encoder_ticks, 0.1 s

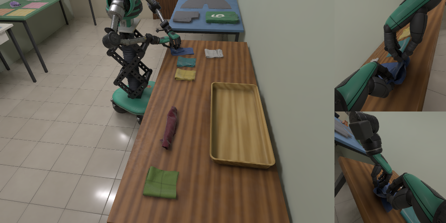R joints -9 59 -40 130 -28 -22 65, 353 -91 844, 41 29 -86, 71 49 50, 0, tips 15 44 121, 21 57 124, 4 57 124, -12 54 122, -28 55 109. L joints 32 40 -72 114 5 -42 44, 393 -21 802, 20 -17 -97, -73 63 -26, 0, tips 16 -44 121, 22 -58 125, 4 -56 124, -12 -54 122, -28 -56 109. Torso joints 301. Base. Camera 607 -1836 1680, -13 74 -66, 99 14 -3
1949,2716,1596,3528,1730,1794,2789,0,15,44,121,21,57,124,4,57,124,-12,54,122,-28,55,109,2413,2498,1228,3343,2103,1572,2552,0,16,-44,121,22,-58,125,4,-56,124,-12,-54,122,-28,-56,109,301,0,0,2048

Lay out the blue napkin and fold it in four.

1949,2717,1596,3528,1730,1794,2789,0,17,51,118,20,50,122,4,56,123,-12,54,122,-28,56,109,2379,2518,1247,3373,2053,1586,2579,0,17,-52,118,21,-52,122,4,-55,123,-12,-54,122,-28,-56,109,301,0,0,2048
